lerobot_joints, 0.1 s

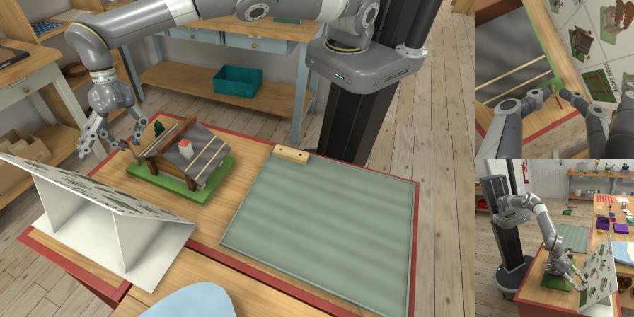R joints -5 68 -43 45 27 95 -60, 816 -71 123, 7 25 -97, 100 4 9, 16, tips 0 -21 176, 30 123 158, 0 19 178, -30 123 159. Torso joints 752. Camera 817 610 633, -32 -62 -71, -86 51 -5
{"j1.pos": -4.5, "j2.pos": 68.4, "j3.pos": -42.9, "j4.pos": 45.2, "j5.pos": 26.9, "j6.pos": 95.5, "j7.pos": -60.2, "grip.pos": 11, "thumb_x.pos": 0.0, "thumb_y.pos": -20.7, "thumb_z.pos": 175.5, "index_x.pos": 30.3, "index_y.pos": 123.2, "index_z.pos": 158.4, "middle_x.pos": 0.0, "middle_y.pos": 18.6, "middle_z.pos": 178.1, "ring_x.pos": -30.3, "ring_y.pos": 122.6, "ring_z.pos": 158.6, "t1.pos": 751.7}

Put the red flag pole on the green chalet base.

{"j1.pos": -4.6, "j2.pos": 66.6, "j3.pos": -43.1, "j4.pos": 45.1, "j5.pos": 25.1, "j6.pos": 97.5, "j7.pos": -60.4, "grip.pos": 10, "thumb_x.pos": 0.0, "thumb_y.pos": -20.9, "thumb_z.pos": 175.5, "index_x.pos": 30.3, "index_y.pos": 124.2, "index_z.pos": 157.4, "middle_x.pos": 0.0, "middle_y.pos": 18.8, "middle_z.pos": 178.1, "ring_x.pos": -30.3, "ring_y.pos": 124.7, "ring_z.pos": 157.2, "t1.pos": 751.8}
